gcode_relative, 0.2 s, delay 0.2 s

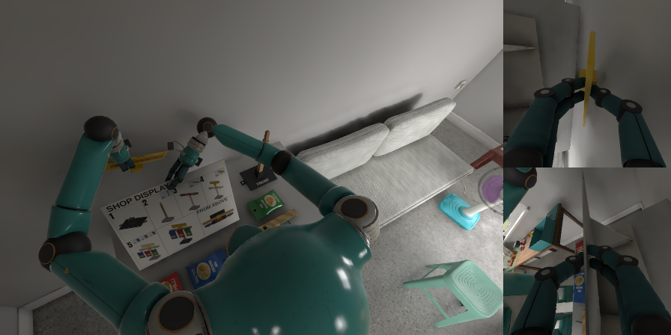R 453 149 281, -38 77 -51, 81 1 -58, 0, tips 0 -7 145, 12 6 146, -12 8 146. L 604 255 298, 31 0 -95, 95 8 31, 0, tips 0 9 144, 12 -7 146, -12 -8 146. Base. Camera -1 155 968, 47 -35 -81, -49 -87 9

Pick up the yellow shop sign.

T1 G91 G1 X-1.5 Y0.5 Z-9.5 A-0.1 B0.6 C0.1 S0.0
